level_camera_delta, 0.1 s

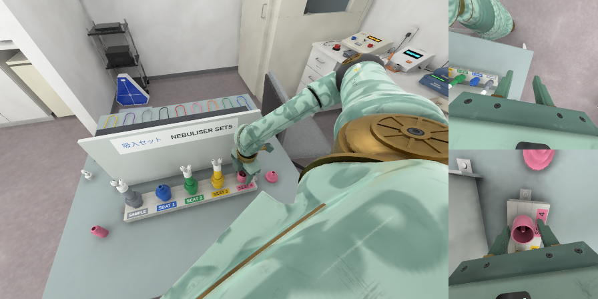R 73 570 346, -1 100 -1, 54 0 -84, 56. L -417 242 -77, 0 100 1, -97 0 -26, 42. Base. Head -45 50. Camera 623, 0 77 64, 100 0 0

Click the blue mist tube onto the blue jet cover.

R500495500500500500500 L500500500 B500500500
